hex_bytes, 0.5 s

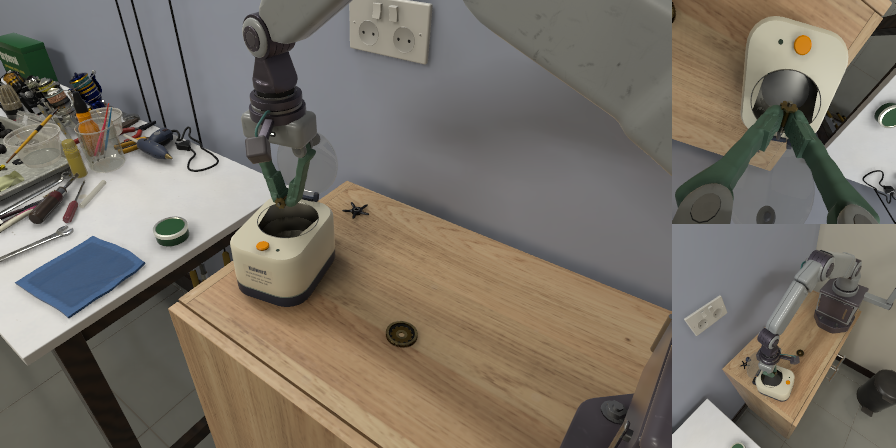R -80 377 568, 0 100 1, -90 0 44, 5. Camera 511, -2 61 80, 100 3 0

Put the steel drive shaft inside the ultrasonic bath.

816809903800800800FFF
